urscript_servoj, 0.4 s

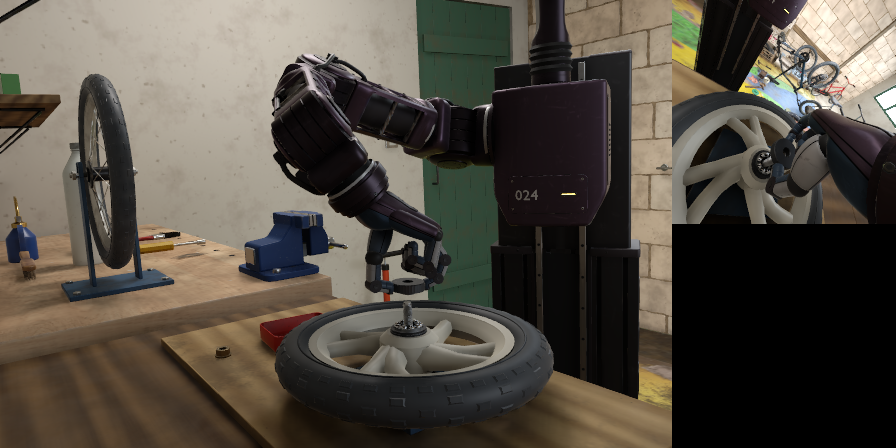R joints 108 25 -125 69 154 -81 -107, 500 -92 125, 0 0 -100, -67 74 0, 19, tips 14 18 91, 14 60 92, 5 38 53, -9 35 47, -18 35 43. Torso joints 637. Base. Camera 1036 119 278, -87 -48 -12, -48 88 -6
servoj([1.8887, 0.4435, -2.1890, 1.1979, 2.6797, -1.4073, -1.8761])
rq_move(196)
set_thumb([0.014, 0.018, 0.091])
set_index([0.014, 0.060, 0.092])
set_middle([0.005, 0.038, 0.053])
set_ring([-0.009, 0.035, 0.047])
set_little([-0.018, 0.035, 0.043])
set_torso([0.637])
set_base([0.000, 0.000, 0.0000])

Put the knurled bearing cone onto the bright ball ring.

servoj([1.8705, 0.4400, -2.1856, 1.1824, 2.6725, -1.4065, -1.8849])
rq_move(244)
set_thumb([0.014, 0.024, 0.089])
set_index([0.015, 0.052, 0.089])
set_little([-0.018, 0.034, 0.043])
set_base([0.000, 0.000, -0.0001])
